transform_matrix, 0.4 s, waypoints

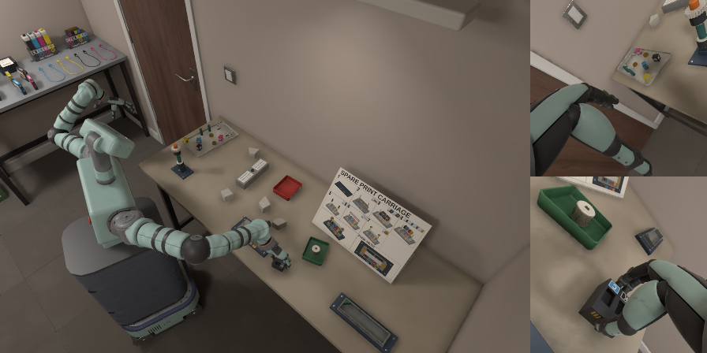R 560 -509 32, 0 0 -100, 49 -87 0, 46, tips 13 9 105, 18 68 105, 4 68 105. L 220 497 255, 0 0 -100, -100 0 0, 81, tips 13 10 103, 18 -89 104, 3 -90 105. Base. Camera 193 -1078 1314, 32 59 -74, 87 -49 -1
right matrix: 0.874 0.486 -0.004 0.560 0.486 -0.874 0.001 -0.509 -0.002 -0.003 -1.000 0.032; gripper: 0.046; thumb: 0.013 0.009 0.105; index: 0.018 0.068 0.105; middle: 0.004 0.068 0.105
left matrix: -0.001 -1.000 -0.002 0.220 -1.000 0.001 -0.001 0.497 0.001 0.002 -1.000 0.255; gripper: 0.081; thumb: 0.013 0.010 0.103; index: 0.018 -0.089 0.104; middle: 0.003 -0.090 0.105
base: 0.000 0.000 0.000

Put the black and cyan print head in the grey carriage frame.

right matrix: 0.874 0.486 -0.003 0.561 0.486 -0.874 0.001 -0.508 -0.003 -0.003 -1.000 0.051; gripper: 0.029; thumb: 0.015 0.035 0.100; index: 0.017 0.050 0.102; middle: 0.004 0.059 0.103
left matrix: -0.001 -1.000 -0.002 0.220 -1.000 0.001 -0.003 0.496 0.003 0.002 -1.000 0.255
